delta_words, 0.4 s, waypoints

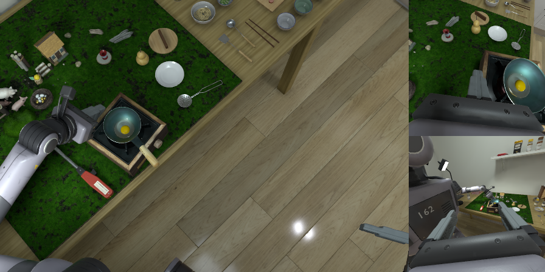R 257 699 16, -95 9 29, 29 -9 95, 94. L -264 985 385, 39 72 58, 82 1 -57, 0. Camera 1058, 0 95 31, 100 0 0

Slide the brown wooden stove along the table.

R right 0 L right 15 up 1 near 13 ccw 2
